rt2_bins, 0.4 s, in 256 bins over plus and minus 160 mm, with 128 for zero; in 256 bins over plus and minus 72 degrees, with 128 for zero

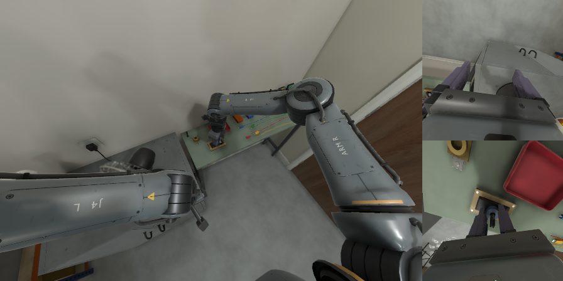R 574 -237 41, 0 0 -100, 54 -84 0, 27. L 321 6 137, 0 0 -100, 0 100 0, 94. Camera 221 -30 715, 47 -23 -85, -44 -90 0

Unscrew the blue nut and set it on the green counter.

0 129 128 128 128 128 213 255 128 128 128 128 128 128 0
